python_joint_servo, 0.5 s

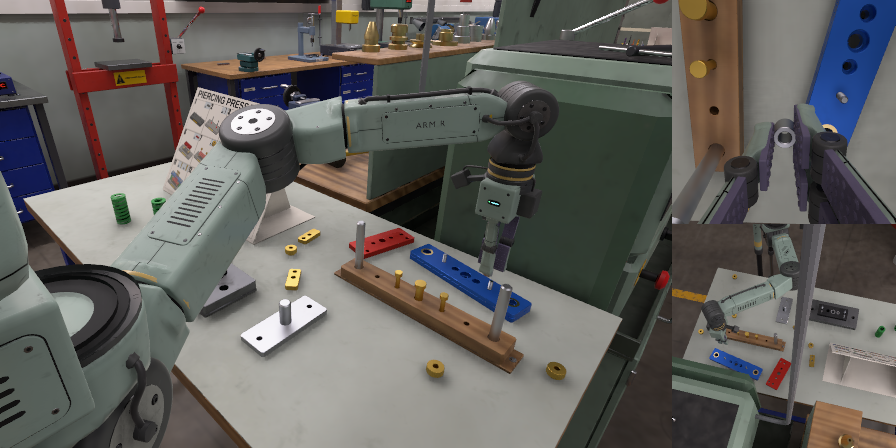R joints -31 110 87 77 -109 -96 39, 799 -101 112, 1 0 -100, 100 5 1, 13. Torso joints 610. Base. Camera 198 -308 485, 65 60 -47, 68 -73 2
arm.servo_j([-0.539, 1.921, 1.522, 1.352, -1.894, -1.681, 0.684])
arm.gripper.move(0.013)
torso.move(0.610)
base.move(0.000, 0.000, 0.000)

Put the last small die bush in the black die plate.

arm.servo_j([-0.893, 1.923, 1.422, 1.667, -1.940, -1.678, 0.661])
arm.gripper.move(0.000)
torso.move(0.611)
